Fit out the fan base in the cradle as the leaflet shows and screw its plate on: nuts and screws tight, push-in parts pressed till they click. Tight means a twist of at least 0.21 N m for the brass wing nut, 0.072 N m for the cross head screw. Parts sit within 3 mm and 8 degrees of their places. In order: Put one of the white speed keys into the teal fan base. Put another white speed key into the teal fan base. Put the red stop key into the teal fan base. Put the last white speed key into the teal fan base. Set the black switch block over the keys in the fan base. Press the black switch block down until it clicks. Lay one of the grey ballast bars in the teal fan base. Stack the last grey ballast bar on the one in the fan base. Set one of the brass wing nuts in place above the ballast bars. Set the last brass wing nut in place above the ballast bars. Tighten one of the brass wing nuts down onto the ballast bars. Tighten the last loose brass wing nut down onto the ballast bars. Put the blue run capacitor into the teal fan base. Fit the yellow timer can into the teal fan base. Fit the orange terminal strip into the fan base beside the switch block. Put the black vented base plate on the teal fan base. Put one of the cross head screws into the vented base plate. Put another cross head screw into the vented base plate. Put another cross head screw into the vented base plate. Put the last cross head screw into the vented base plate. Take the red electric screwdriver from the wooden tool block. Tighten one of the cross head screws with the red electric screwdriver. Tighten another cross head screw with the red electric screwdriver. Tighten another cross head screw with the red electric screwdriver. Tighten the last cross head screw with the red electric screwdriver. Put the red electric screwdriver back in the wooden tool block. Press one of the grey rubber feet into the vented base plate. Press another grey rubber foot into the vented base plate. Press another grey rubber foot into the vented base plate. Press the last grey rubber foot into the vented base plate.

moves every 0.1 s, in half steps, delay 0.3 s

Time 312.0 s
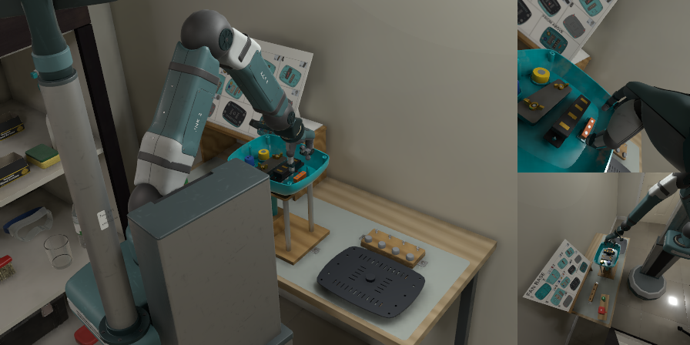C533 R512724610494600506565499576037t515511624i515581625m507544569e467605536

hold
Rt500498501i500504501
Rt500490501i500512501m500500501
Rt500482500i500515500
Rt500480498i500519498
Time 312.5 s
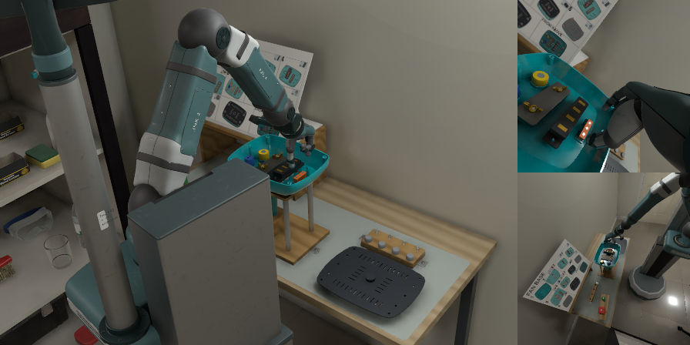C533 R512723610494600506565499576036t515511624i515582625m506543574e467604535

Rt500485498
hold
hold
hold
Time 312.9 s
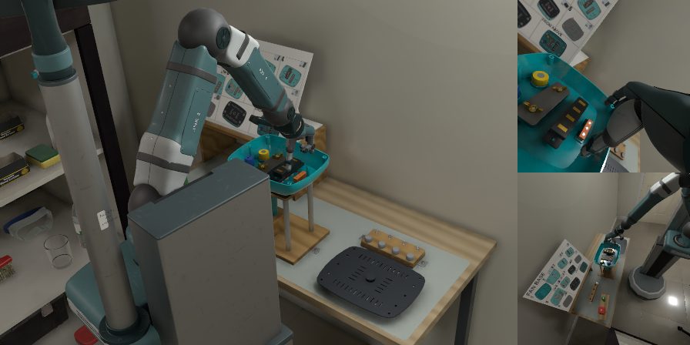C533 R512723610494600506565499576065t515493624i515602625m506543574e467604535

R518484485500504500500t500510502i500495502
R537472464500510500500t500516501i500489502
R556482446499514498500t500515499i500489501
R563506437499516498500t500511495i500488497
R567530435499516496500t500510489i500490492
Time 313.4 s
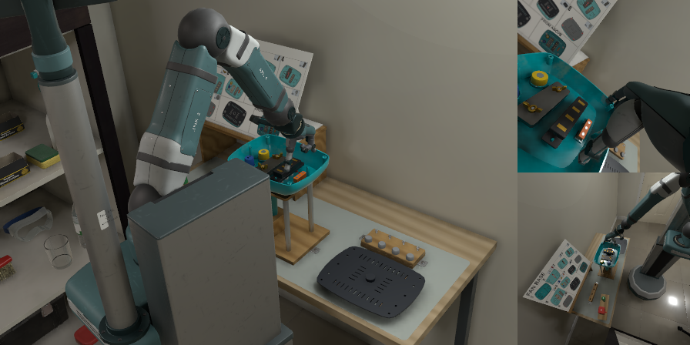C533 R514722609494600506566499575070t515489623i515605624m506543574e467603534

R563546437499514496500t501511484i501486482
R558558439499512496500t501510487i501489485
R552568441497512497500i501491490
R549574444497510497500i500497498
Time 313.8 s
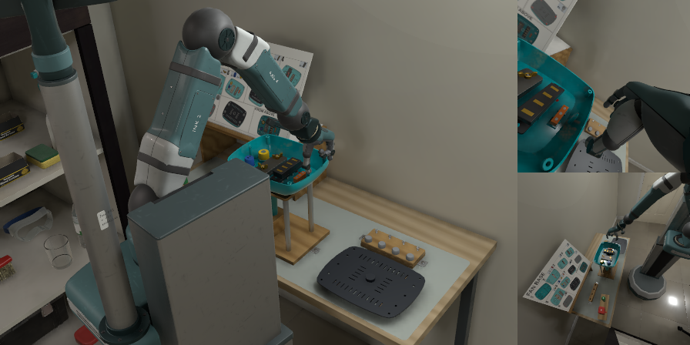C533 R526722597496600506574498567042t515508620i515588622m506543574e471603530

R545576446499510496500t500502499i500499500
R542576447499510496500t500504499i500498499m500500499
R542578447499510496500t500502500i500499500m500501500
R540578448499508496500t500502499i500496499m500500499
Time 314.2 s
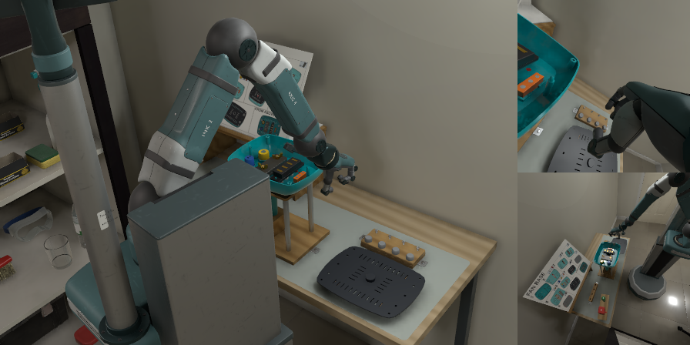C533 R537736585499600505579498561026t516518607i516575608m506543574e481609531

R538580449499508496500t501505499i501494499m500500497
R535584452497508497500t500500499i500499500m501500500
R530586456499508498500t500499501i500502501m500500501
R526590462499508498500t500497501
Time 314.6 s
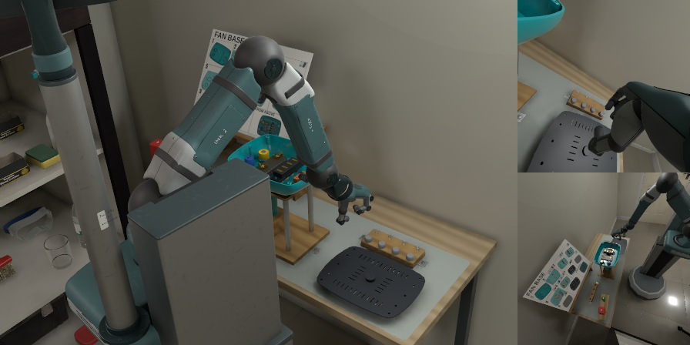C533 R546752575501600504583497555023t516520606i516573607m506544574e493620533

R521590466499506498500
R515582473499504498500
R511568479499504498500
R506540489
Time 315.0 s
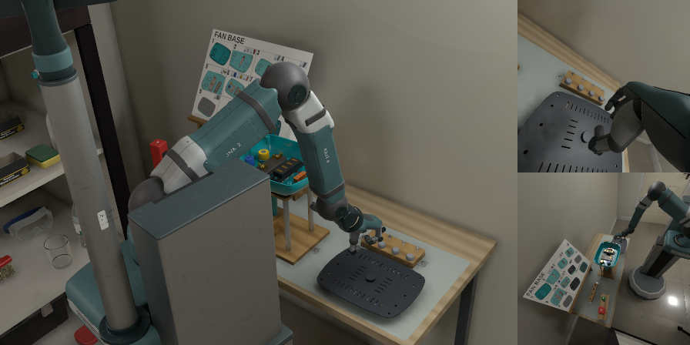C533 R552771566503600502587497550022t516521606i517573608m506543574e505635533

hold
hold
hold
hold
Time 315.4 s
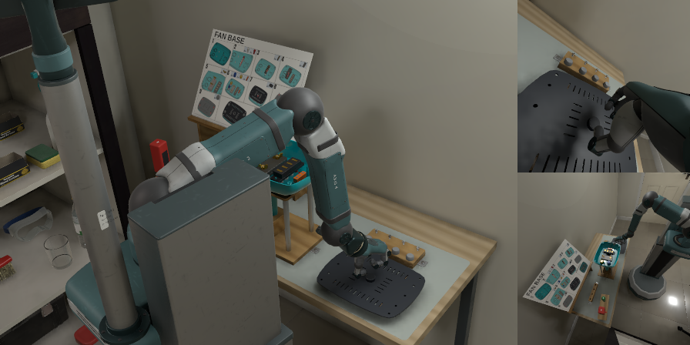C533 R555785562503600502588496548023t517520607i517573608m506543574e511648533

hold
hold
R497514499
R497528497501502502500
R497530499
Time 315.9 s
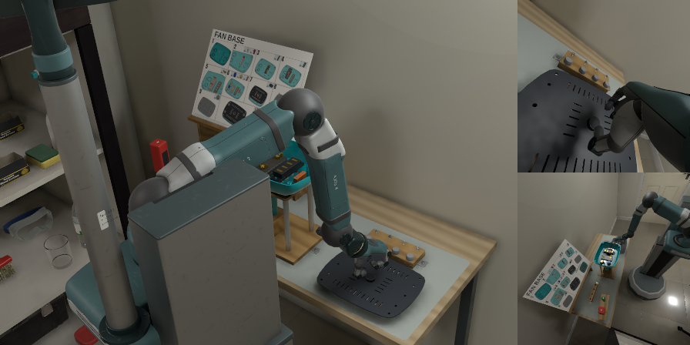C533 R555785561504600502588496548023t517520607i517573608m506543574e511648533

R497524499
R500516500
R500512500
hold
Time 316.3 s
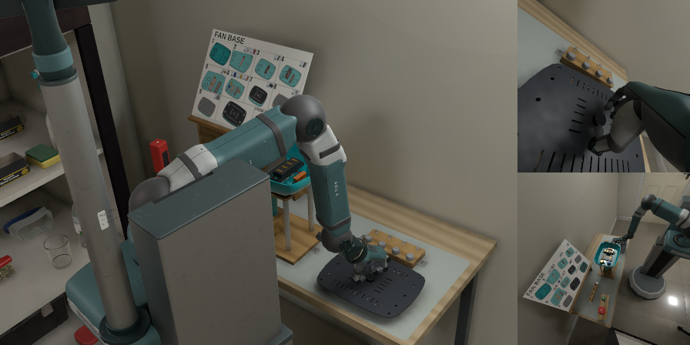C533 R554790561503600502588497547023t517520607i517573608m506543574e512652534

R500502500
hold
hold
Rt500505500i500495500
hold
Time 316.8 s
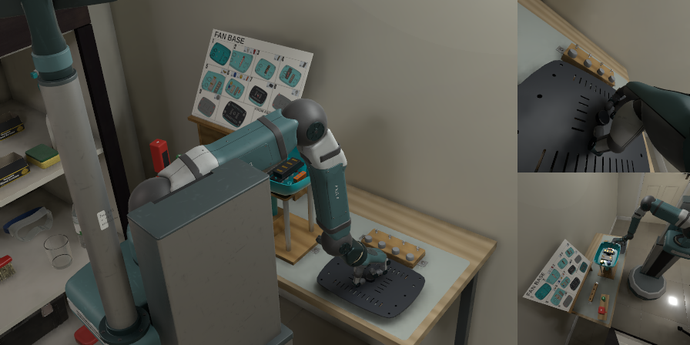C533 R554792561503600502588497547023t517520606i517573608m506543574e512654534

Ri500495500
Rt501503500i501495500
Ri501495500
Rt500497500i501495500
Rt500498500i500499499
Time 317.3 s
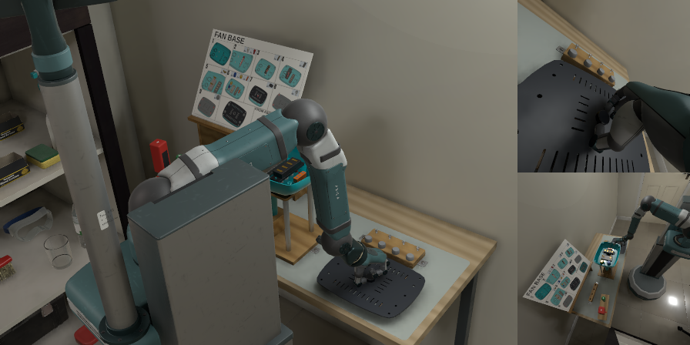C533 R554792561503600502588497547016t517524606i517568608m506543574e512654534

Rt500503499i500496498m500500499
Rt500509498i501492496m500500497
Rt501512496i502489494
Ri502490495m500500497
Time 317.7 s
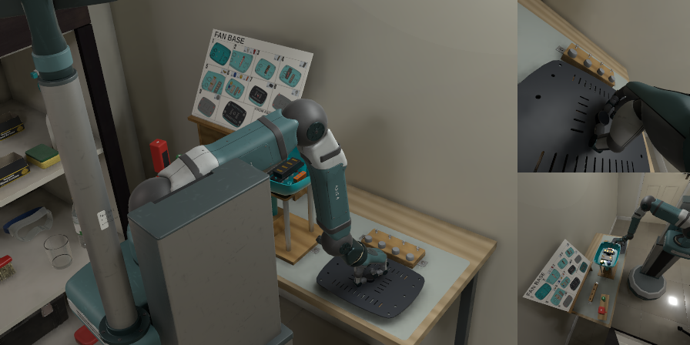C533 R554792561503600502588497547015t517524606i518564608m506543574e512655534

Rt501512496i502487495m500500497
Rm500500497
Ri502487494m500500497
Rm500500497
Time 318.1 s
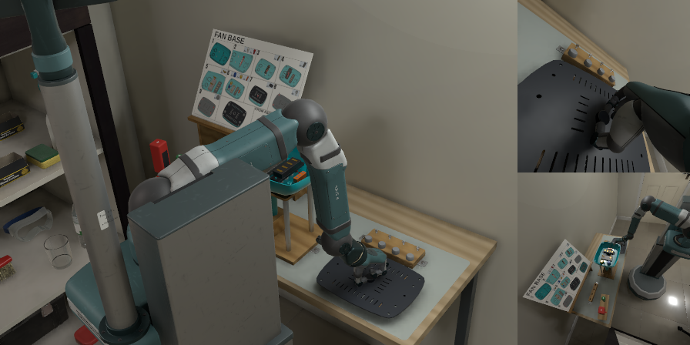C533 R554792561503600502588497547011t517527606i518564607m506543570e512655534

R500482500
R499448498m500500497
R501416497
R503396497
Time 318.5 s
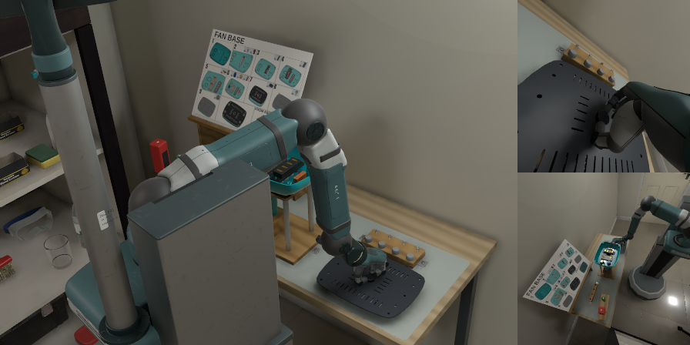C533 R554792561503600502588497547011t517528607i518564608m506544567e512654534

R503388497m500501498
R505386496499500503500
R504386494
R504386494499502503500
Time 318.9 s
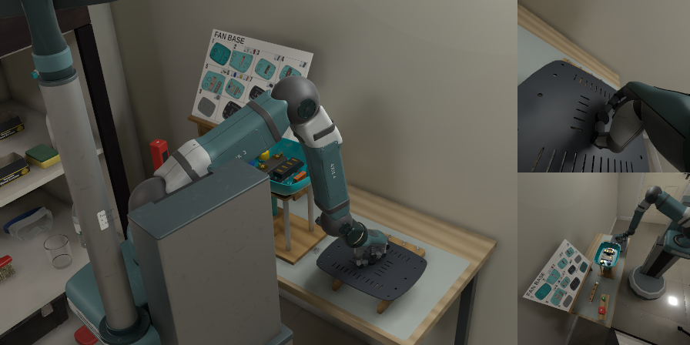C533 R554774561503600502588496547011t517528607i518564608m506544564e508640532

R504386494499502503500
R504386494
R504386494499500503500
R504386494
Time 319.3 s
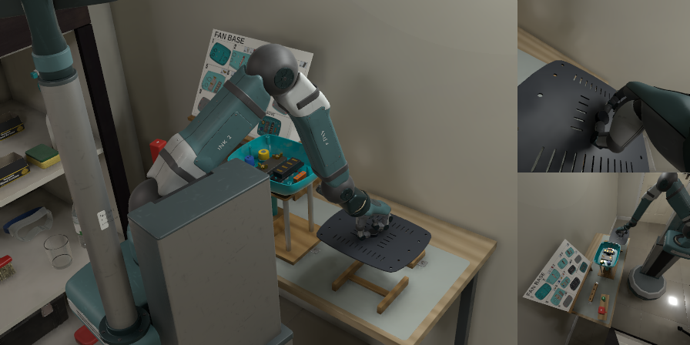C533 R555750560502600501589498546011t517528607i518564608m506545563e498620526

R502394495499502503500
R502406495
R503432497
R502466499
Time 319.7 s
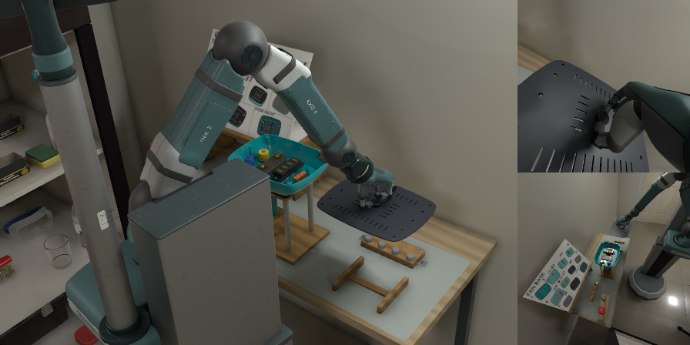C533 R556726558501600500589499546011t517528607i518564608m506545563e484606518

hold
hold
hold
B503500500
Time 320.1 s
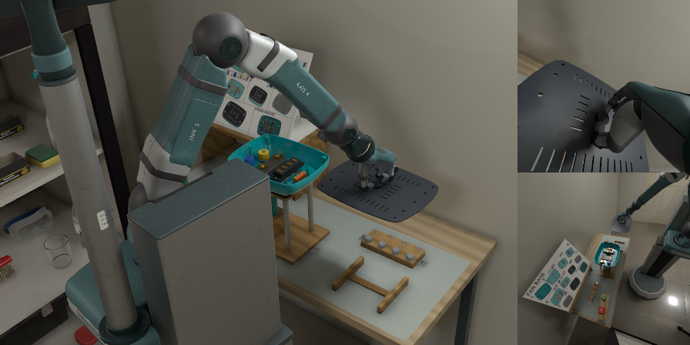C533 R556714558500600500589499545011t517528607i518564608m506545563e476599513

B510500500
B521500499
B532500497
B543500495
